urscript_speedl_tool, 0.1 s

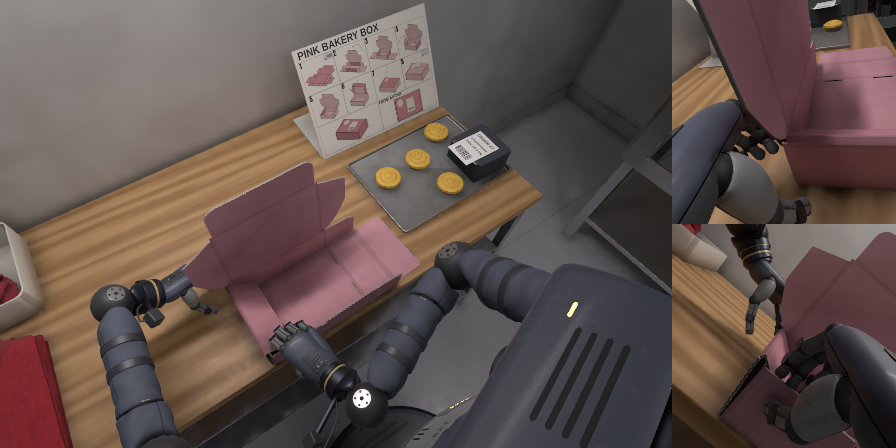R -107 861 246, -43 81 40, -61 -58 54, 20, tips 17 32 123, 20 71 125, 4 64 125, -13 61 122, -27 63 109. L -256 870 368, 51 86 -3, -46 24 -85, 54, tips 15 -12 124, 21 -81 126, 4 -82 125, -13 -82 121, -27 -84 109. Base. Camera 1728, 0 84 54, 100 0 0

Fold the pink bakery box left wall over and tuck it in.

speedl(in_tool([-0.003, -0.002, 0.007, 0.00, 0.00, 0.00]), a=5) # right
rq_move(241) # right
set_thumb([0.000, 0.000, 0.000]) # right
set_index([0.000, 0.000, 0.000]) # right
set_middle([0.000, 0.000, 0.000]) # right
set_ring([0.000, 0.000, 0.000]) # right
set_little([0.000, 0.000, 0.000]) # right
speedl(in_tool([0.000, 0.000, 0.000, 0.00, 0.00, 0.00]), a=5) # left
rq_move(112) # left
set_thumb([0.000, 0.000, 0.000]) # left
set_index([0.000, 0.000, 0.000]) # left
set_middle([0.000, 0.000, 0.000]) # left
set_ring([0.000, 0.000, 0.000]) # left
set_little([0.000, 0.000, 0.000]) # left
set_base([0.000, 0.000, 0.00])
